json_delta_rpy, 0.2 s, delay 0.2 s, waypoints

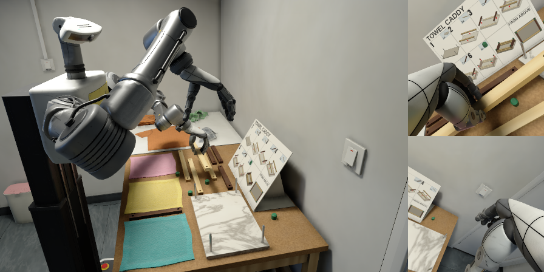R 499 -259 515, 0 0 -100, 100 0 0, 104, tips 9 -10 133, 25 112 135, 7 113 135, -11 113 131. L 478 249 152, 0 1 -100, -99 -16 0, 18, tips 16 -32 134, 25 -67 135, 6 -67 135, -11 -66 131. Base. Camera 465 -1010 771, 3 92 -39, 100 -4 -2

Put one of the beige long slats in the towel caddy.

{"right": {"position": {"x": -0.3, "y": -0.1, "z": 0.2}, "rotation": {"roll": 0.1, "pitch": -0.1, "yaw": 0.0}}, "left": {"position": {"x": 0.1, "y": -46.5, "z": -0.1}, "rotation": {"roll": -0.4, "pitch": -0.2, "yaw": 0.6}, "grip": 0.04, "thumb": {"thumb_x": 0.0, "thumb_y": -27.0, "thumb_z": -9.0}, "index": {"index_x": -1.9, "index_y": 14.2, "index_z": -5.0}, "middle": {"middle_x": 0.2, "middle_y": 6.9, "middle_z": -3.2}, "ring": {"ring_x": 0.3, "ring_y": 3.6, "ring_z": -1.3}}}
